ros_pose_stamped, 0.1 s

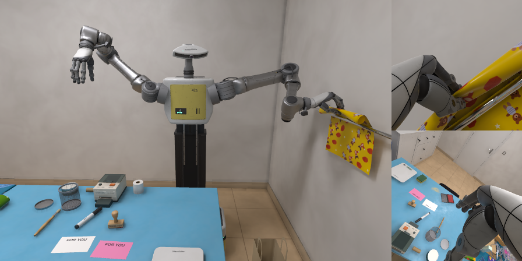R 417 -452 565, 0 0 -100, 100 0 0, 104, tips 9 -10 133, 25 112 135, 7 113 135, -11 113 131. L 400 748 425, 1 85 -53, -9 -53 -85, 0, tips 17 -39 135, 25 -54 136, 7 -53 136, -11 -51 132. Camera 1478 88 635, -96 -3 -28, -3 100 0
right_pose: {position: {x: 0.4172, y: -0.4524, z: 0.5654}, orientation: {x: -0.707, y: -0.707, z: 0.001, w: 0.001}}
right_gripper: {position: 0.1037}
right_thumb: {thumb_x: 0.0088, thumb_y: -0.0099, thumb_z: 0.1331}
right_index: {index_x: 0.0249, index_y: 0.1122, index_z: 0.1349}
right_middle: {middle_x: 0.0065, middle_y: 0.1127, middle_z: 0.1353}
right_ring: {ring_x: -0.0114, ring_y: 0.1131, ring_z: 0.1314}
left_pose: {position: {x: 0.4005, y: 0.7475, z: 0.4248}, orientation: {x: -0.873, y: 0.042, z: 0.016, w: 0.485}}
left_gripper: {position: 0.0000}
left_thumb: {thumb_x: 0.0165, thumb_y: -0.0387, thumb_z: 0.1348}
left_index: {index_x: 0.0255, index_y: -0.0536, index_z: 0.1355}
left_middle: {middle_x: 0.0070, middle_y: -0.0534, middle_z: 0.1357}
left_ring: {ring_x: -0.0110, ring_y: -0.0513, ring_z: 0.1318}

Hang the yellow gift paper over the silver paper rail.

right_pose: {position: {x: 0.4172, y: -0.4527, z: 0.5653}, orientation: {x: -0.707, y: -0.707, z: 0.000, w: 0.001}}
left_pose: {position: {x: 0.4011, y: 0.7320, z: 0.4012}, orientation: {x: -0.875, y: 0.046, z: 0.012, w: 0.482}}
left_thumb: {thumb_x: 0.0185, thumb_y: -0.0536, thumb_z: 0.1303}
left_index: {index_x: 0.0227, index_y: -0.0466, index_z: 0.1326}
left_middle: {middle_x: 0.0064, middle_y: -0.0483, middle_z: 0.1331}
left_ring: {ring_x: -0.0110, ring_y: -0.0508, ring_z: 0.1316}
